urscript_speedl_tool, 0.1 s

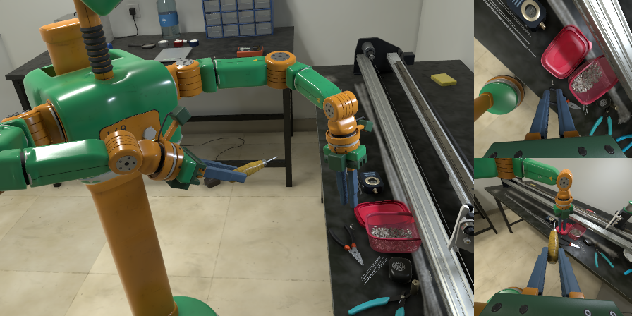R -43 431 648, 72 54 45, 53 -1 -84, 19. L 201 588 740, 10 99 -9, 73 -14 -67, 12. Camera 661, -5 52 85, 100 9 0

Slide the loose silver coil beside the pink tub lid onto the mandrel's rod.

speedl(in_tool([0.000, 0.000, 0.000, 0.00, 0.00, 0.00]), a=5) # right
rq_move(255) # right
speedl(in_tool([-0.001, 0.000, 0.018, -0.04, 0.04, 0.23]), a=5) # left
rq_move(215) # left
